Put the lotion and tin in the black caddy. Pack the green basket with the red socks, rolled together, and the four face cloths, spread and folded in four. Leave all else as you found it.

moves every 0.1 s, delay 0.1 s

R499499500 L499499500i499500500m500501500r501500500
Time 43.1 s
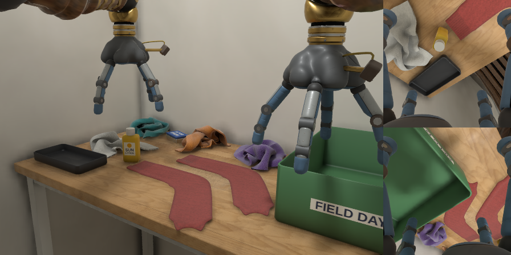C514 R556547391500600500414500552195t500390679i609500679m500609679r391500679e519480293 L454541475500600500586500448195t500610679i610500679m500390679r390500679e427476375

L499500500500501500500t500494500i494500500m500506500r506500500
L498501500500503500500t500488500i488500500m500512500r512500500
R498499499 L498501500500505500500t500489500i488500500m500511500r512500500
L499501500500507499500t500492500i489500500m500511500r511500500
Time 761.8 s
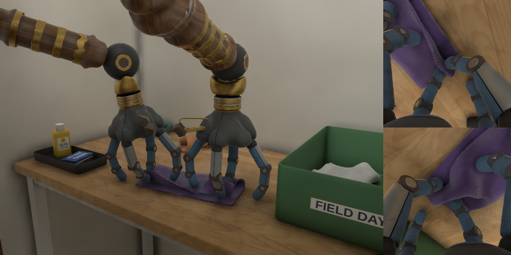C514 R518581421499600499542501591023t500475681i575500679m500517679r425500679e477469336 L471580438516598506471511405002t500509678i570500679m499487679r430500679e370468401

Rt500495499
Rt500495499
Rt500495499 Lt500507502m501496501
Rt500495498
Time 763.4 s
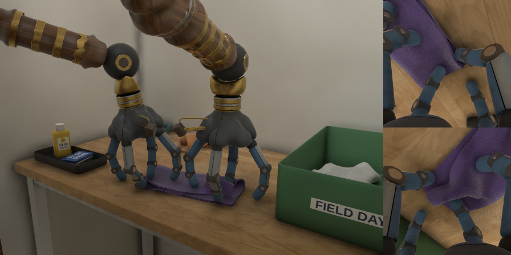C514 R518581421499600499542501591039t500458679i575500679m500517679r425500679e477469336 L471580438516598506471511405029t500532680i570500679m500483679r430500679e370468401

Lt500506499
Lt500507500
Lt500505501
hold
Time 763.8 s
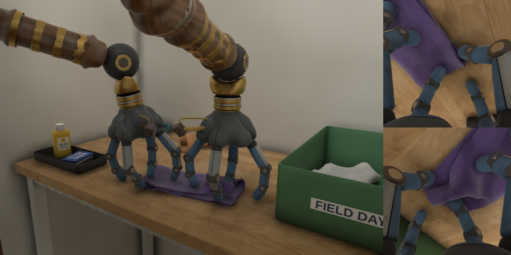C514 R518581421499600499542501591039t500458679i575500679m500517679r425500679e477469336 L471580438516598506471511405037t500540678i570500679m500483679r431500679e370468401

hold
hold
hold
Rt500492500m500504500
hold
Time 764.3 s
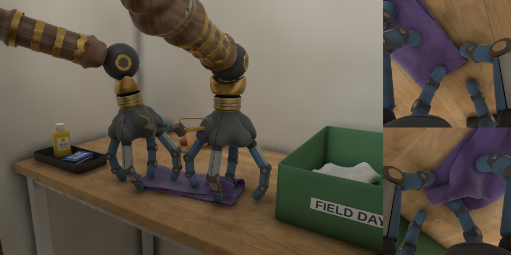C514 R518581421499600499542501591040t500458679i575500679m500517679r425500679e477469336 L471580438516598506471511405040t500542679i570500679m500483679r431500679e370468401

Rt500492500
Rt500494500m500504500
Rm500504500
hold
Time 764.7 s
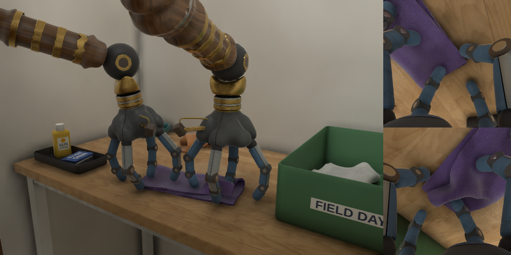C514 R518581421499600499542501591054t500447679i575500679m500521678r425500679e477469336 L471580438516598506471511405040t500542679i570500679m500483679r431500679e370468401

Rt500499500m500504500
Rm500504500
Rm500504500
Rm500504500
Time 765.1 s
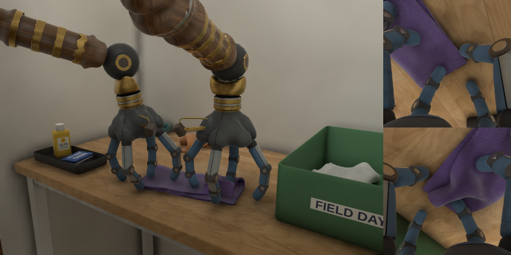C514 R518581421499600499542501591059t500445679i575500679m500525678r425500679e477469336 L471580438516598506471511405040t500542679i570500679m500483679r431500679e370468401

Rm500504500
Rm500504500
Rm500504500
Rm500504500
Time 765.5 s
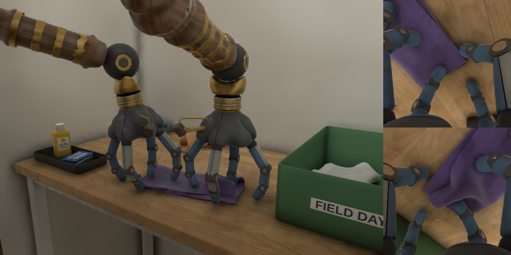C514 R518581421499600499542501591063t500445679i575500679m500528678r425500679e477469336 L471580438516598506471511405040t500542679i570500679m500483679r431500679e370468401

Rm500504500
R500497500m500504500 L500498499
R500492499m500504500 L499495499
R499487499m500504500 L498491500
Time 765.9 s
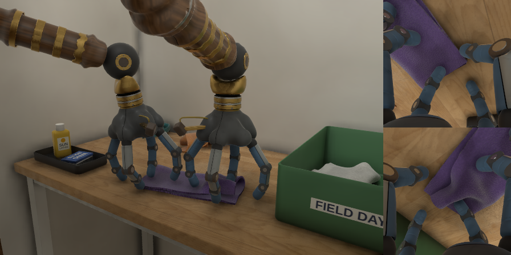C514 R518580421499600499542501591068t500445679i575500679m500533677r425500679e477469336 L471580438516598506471511405040t500542679i570500679m500483679r431500679e370468401

R499482499m500505500 L498487500
R499479500500501500500m500505500 L497484501500501500500
R498480501500504500500m500505501 L496483503500502501500
R497485502500507500500m500506501 L494485505500503502500
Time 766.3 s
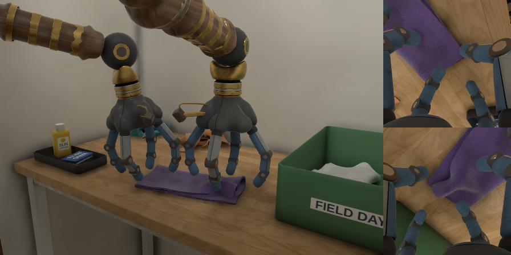C514 R518572421499600499544501590073t500445679i575500679m500538677r425500679e475468333 L470574438516598506470511405040t500542679i570500679m500483679r431500679e368468400

R496491503500509500500m500506501 L492486507500504502500
R495494504500511500500m500506501 L491487509499506502500
R495495504500512500500m500506501 L490488511499507503500
R495495504500512500500m500506500 L489489511500507503500
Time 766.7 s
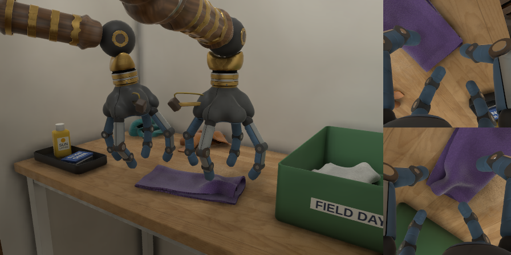C514 R516568423499600499557501582080t500445679i575500679m500545679r425500679e474468333 L467568442514599504462509408040t500542679i570500679m500483679r431500679e365468400

R495495504500512500500m500505500 L489489510500507503500
R495495503500512500500m500505500 L488489511499507504500
R494496503501512500500m500505500 L489488511499507503500
R494496503501512500500 L489488510500507503500
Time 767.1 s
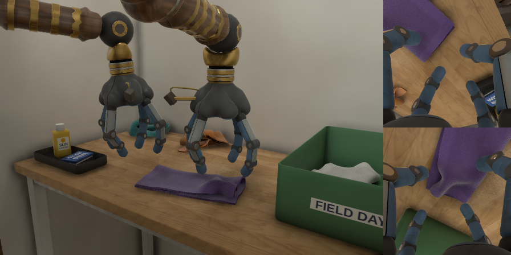C514 R514566425499600500572501570086t500445679i575500679m500552679r425500679e474468333 L462563447509600502452506413040t500542679i570500679m500483679r431500679e365468401

R495496503500512499500 L488489511500507504500
R495496504500512499500 L489489511500507504500
R495497504500512500500 L489488511500506503500
R495498503500512500500 L489488510499506503500
